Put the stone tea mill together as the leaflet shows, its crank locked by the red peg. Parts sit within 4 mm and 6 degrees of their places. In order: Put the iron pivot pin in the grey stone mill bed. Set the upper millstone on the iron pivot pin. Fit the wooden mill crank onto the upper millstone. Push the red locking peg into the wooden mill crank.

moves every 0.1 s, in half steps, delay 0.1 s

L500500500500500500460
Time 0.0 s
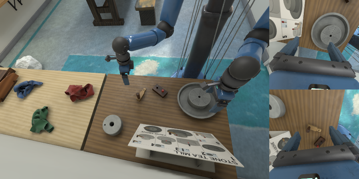C561 R464652355494600494502506600094e523620410 L567647308491599493513508599094e622616369

L490506510501500503460
L476516525502500508460
L459530542503498514500
L443540558503498517500
L435546567505498521460
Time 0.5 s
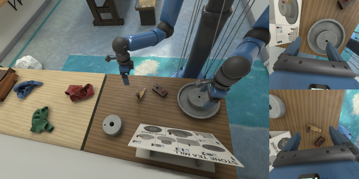C561 R464652355494600494502506600094e523620410 L560652315483598494511508599075e623617372

L430548571506496523465
L430550571504496522500
L430550571504498522500
L428548569506498523500
L430548571506498523500
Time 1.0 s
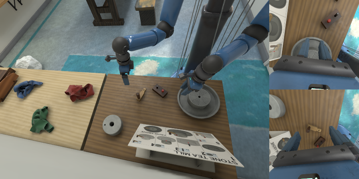C561 R464652355494600494502506600094e523620410 L540666334464593498507505600032e626620381

L430548571506498523500
L431546569506498523500
L439540560505498521500
L453532548503498517500
L465524537503498514500
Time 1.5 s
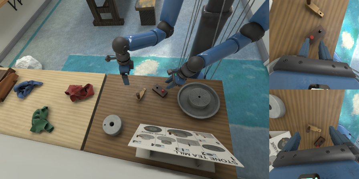C561 R464652355494600494502506600094e523620410 L522678352447584502505501600032e625621386

L474518528503500509500
L483510518501500506500
L493504507
hold
hold
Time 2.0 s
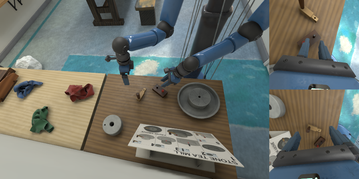C561 R464652355494600494502506600094e523620410 L517682358441581502504500600032e624621388

L498500499
L486514500
L470530501
L460538502
L458540501
L467532502
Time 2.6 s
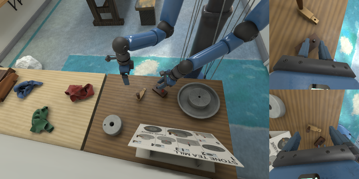C561 R464652355494600494502506600094e523620410 L510689358441581502504500600032e617618385

L480520501
R502498501 L493508500
hold
L500498500502500501500
L500500500
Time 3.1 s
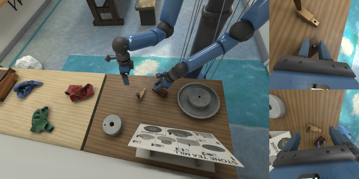C561 R464652355494600494502506600094e523620410 L506693358441581502504500600032e609615383

L500500500
L500500500500500500468
hold
hold
hold
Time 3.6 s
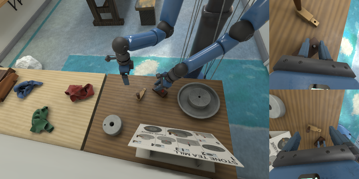C561 R464652355494600494502506600094e523620410 L506693358441581503504499600031e609615383

hold
hold
hold
hold
L500490500
L502480501
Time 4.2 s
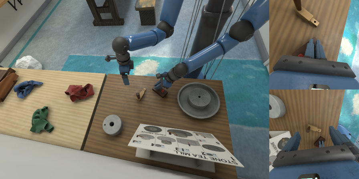C561 R464652355494600494502506600094e523620410 L506693358441581503504499600010e609615383

L502470501
L501460498
L512450489500498500500
L529444476500494500500
L547446460500490500500
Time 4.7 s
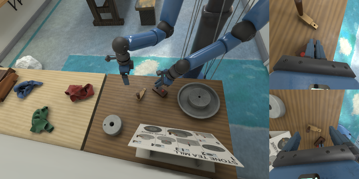C561 R464652355494600494502506600094e523620410 L507684357441581502503500600010e614617384

L563452444500486500500
L573458436500484500500
L577464437500484500500
L582470440500484500500
L588476442498482499500
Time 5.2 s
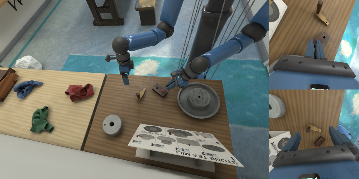C561 R464652355494600494502506600094e523620410 L525671342441581495490499600010e628622386

L594484451498480499500
L599492459500480500500
L600506471500482500500
L598518485500482500500
L584524497500484500500
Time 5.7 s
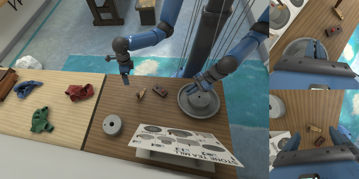C561 R464652355494600494502506600094e523620410 L551667330443581484473500596010e643625393

L567526505498488499500
L544522506498492499500
L525516505500496500500
L513508502
L504502501
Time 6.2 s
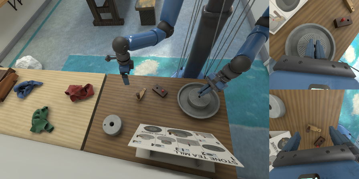C561 R464652355494600494502506600094e523620410 L567673330445580478463500593010e652625403

hold
hold
L499506502
L501512503
L502516501
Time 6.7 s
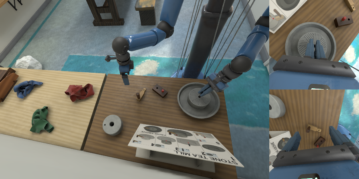C561 R464652355494600494502506600094e523620410 L568674330445581478463500593010e653625403

L500516500
L500520500
L500522500
L500520500
L500518500
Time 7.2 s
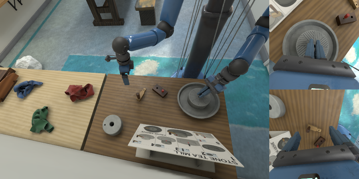C561 R464652355494600494502506600094e523620410 L568679330445581479463500593010e653625403

L500510500
hold
hold
L500500500500500500514
hold
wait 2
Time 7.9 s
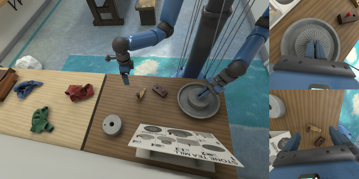C561 R464652355494600494502506600094e523620410 L568682330445581479463500593010e652625403

hold
hold
hold
hold
hold
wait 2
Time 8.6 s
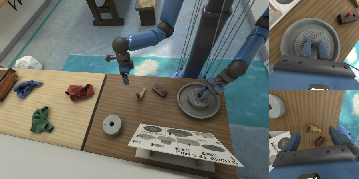C561 R464652355494600494502506600094e523620410 L568682330445581479463500593024e652625403

hold
L506492502500500500540
L511484505500500500540
L519474508500500500540
L520466509501500498540
L507460507501502498540
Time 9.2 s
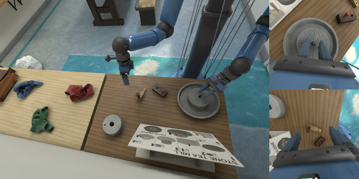C561 R464652355494600494502506600094e523620410 L571677332445581479463500593039e654624405

L486458503499506497540
L459464496501510496534
L442474492501510496500
L442484492501510496500
L453490494501508498500
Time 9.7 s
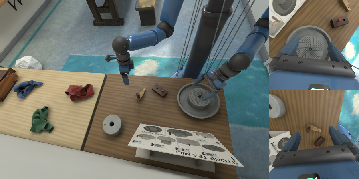C561 R464652355494600494502506600094e523620410 L562668331446583482470501595094e650625400

L467492495500506500500
L481494499501504498500
L493496500
hold
L498500499
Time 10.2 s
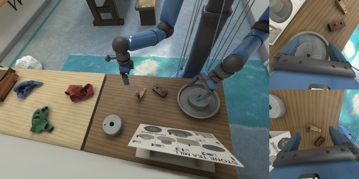C561 R464652355494600494502506600094e523620410 L556667330447583485474500597094e644625394

hold
hold
hold
B500499501
B500495502
B500490505
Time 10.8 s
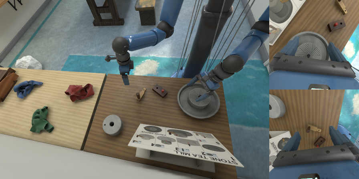C561 R464652355494600494502506600094e523620410 L556667330447583485474500596094e644625394

B500485508
B500480510
B501475512
B501471515
B501467518
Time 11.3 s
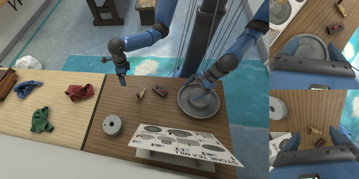C561 R458652353494600494499506600094e515620410 L550667331447583484471500596094e636625398

B501463520
B501459521
B501456523
B501452525
B502450526
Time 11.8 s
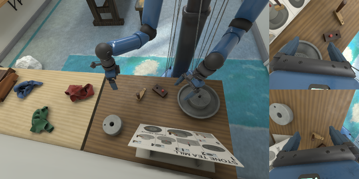C561 R444652348494600494491506599094e496620409 L538667333449583479463500593094e618625407

B502447527
B502446528
B502444529
B502444530
B502442530
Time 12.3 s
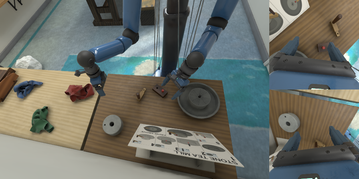C561 R425652339495600493481506598094e471620405 L520667334451583474453500588094e592625416

B502442530
B502443530
B502444529
B502445528
B502446528
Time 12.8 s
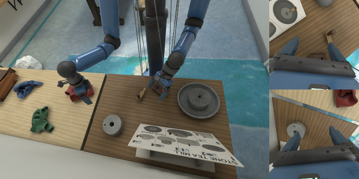C561 R406652326496600493469506595094e443620397 L500667333455583468443500582094e563625422

B502448527
B501451526
B501454524
B501457523
B501460521
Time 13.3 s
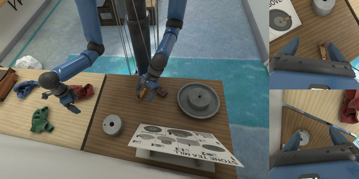C561 R390652313497600492460506591094e420620388 L484667330458583464435500576094e537625425

B501464519
B501468516
B501472514
B501477512
B500482510
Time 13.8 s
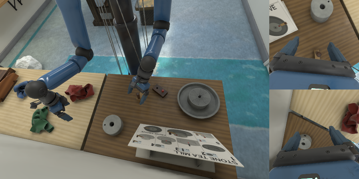C561 R380652304497600492453506588094e405620380 L472667326461583461430500571094e518625426

B500487507
B500492504
B500496502
hold
hold
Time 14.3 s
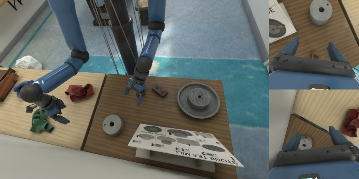C561 R377652300498600492451506587094e400620377 L469667325462583460428500570094e512625426

hold
hold
hold
R517512497503504492500 L488500489500502500500
R536526493504510483500 L476502479501504498500
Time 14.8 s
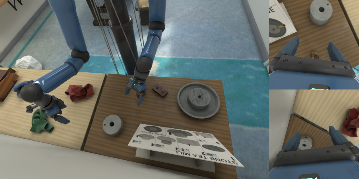C561 R378652300498600492451506587094e400620377 L469667325462583460428500570094e512625426

R555542487507516476500 L462506467501506498500
R572552484509520470500 L452510457501508498500
R580558482511522466500 L446516451502510497500
R580558482514522466500 L445522450502510497500
R577554483514520466500 L448526455501510498500
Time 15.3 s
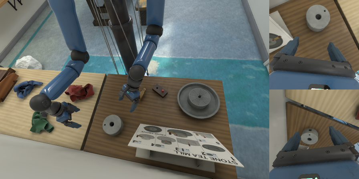C561 R394664297521598498467508594094e401619375 L458669315461585464433501574094e507623412

R573550485514520469500 L458530462503510499500
R564542488514518473500 L469530471503508499500
R550534491510512478500 L478526480500506500500
R535524492506508485500 L485520487
R524514497505506489500 L490512493500502500500
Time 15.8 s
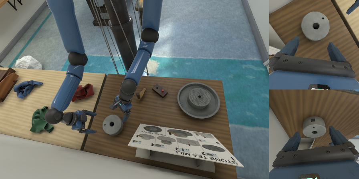C561 R413677293547588505485502599094e401616368 L447678305459586469440500580094e501617397

R511506498503504495500 L497506498
hold
L500498500
hold
R502502501 L500502500
R502520501 L500520500
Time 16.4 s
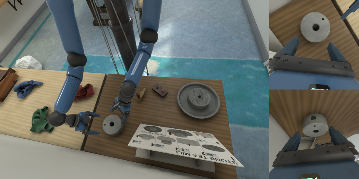C561 R416680292551586506488500599094e401615366 L446680304459586469440500580094e500617396

R503542502 L498540499
R504558501 L496556499
R507562500498500499500 L497562498
R508552498 L496552495
R510536500 L493536493
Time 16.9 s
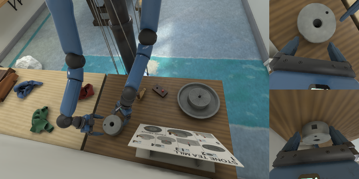C561 R417693293552585506488500599094e400613363 L445693304459586469440500580094e498614392

R511518502 L492518494
R509506504 L492504497
R508498506 L491498499
R508498506 L491500499
R509500504 L489500498
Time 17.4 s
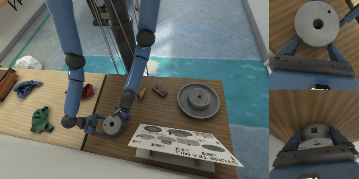C561 R420697293551586505489500599094e401612361 L443696302459586469440500580094e495611387

R514500505500498500500 L486500495
R519500508 L482500495
R523500509 L478500492499500502500
L477500491
hold
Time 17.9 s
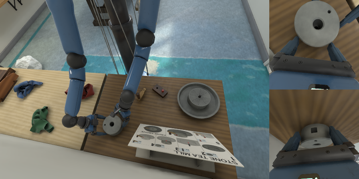C561 R420697293549587505489501599094e402613363 L443696302460586470440500580094e495611386

hold
R523494509 L477492491
R523486509 L477484491
R522470510 L477470491
R525456513 L478452492
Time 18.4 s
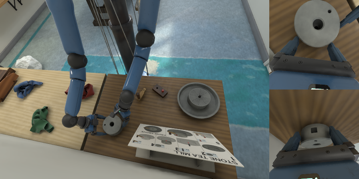C561 R420696293548588505488501599094e402614364 L443696302461587471439499579094e495611387

R540446520504500491500 L494438498492504504500
R558442528504502491500 L513432506492506504500
R584448541506504492500 L539438517492508504500
R605460548506506492500 L561450525493510507500
R617470552504508491500 L573462528493512507500
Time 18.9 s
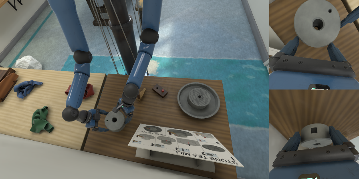C561 R430683298548588503491501600094e406619374 L453684307461588473442499581094e501617396

R619472553503508492500 L574464529493512507500
R621472554503508492500 L575466532494512505500
R622472552502508489500 L575466532494512505500
R622472552501506488500 L575468532493510507500
R621472549500506490500 L574468529494510508500
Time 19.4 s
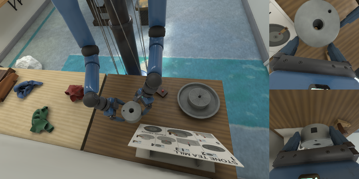C561 R457677310548588499501501600094e412623389 L481678317459588476449500586094e511622410

R622474548501508491500 L577470529495512507500
R626474546500508490500 L578472527495512507500
R626474543500506490500 L578474527496510509500
R627472541500506490500 L578474527498510511500
R628474540498506489500 L580476526499510509500
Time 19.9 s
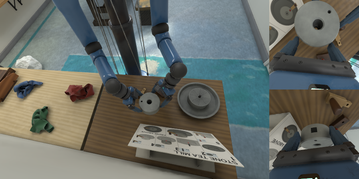C561 R484673322547588496510500600094e416624394 L509672326457588478457501590094e516624417

R629474538498506489500 L581476524497510508500
R629474535497506491500 L581478524499510509500
R631474532495506489500 L582480522499510509500
R633474528495506489500 L582484518499510509500
R633474526495506489500 L584486516500510510500
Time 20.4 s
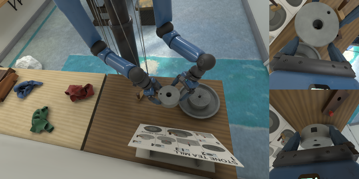C561 R513670331547588492519499598094e425622391 L537668333455588481465502594094e523623414

R633476521495504489500 L585488514503510509500
R634478517494504491500 L585490510502510508500
R632478513492506490500 L583492506502510508500
R627478510492504490500 L578494503503510509500
R614478503492504490500 L565496501503508509500
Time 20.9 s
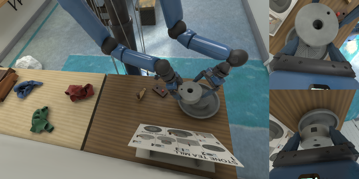C561 R542669335546588488527499596094e445614384 L567667335454588485474502597094e538617404

R599478500492502490500 L549496500503506509500
R576478499492500490500 L527496499503504509500
R557478498 L507496500504504508500
R539478500492498490500 L491496503
hold
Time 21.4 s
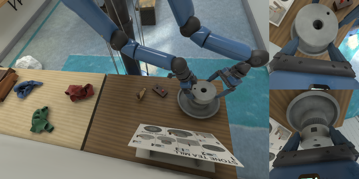C561 R558670335545588487531498595094e461604380 L583667334453588487478502597094e551609396

hold
R524476500
hold
L476498503502502511500
R524476500493496495500 L476504503504502519500
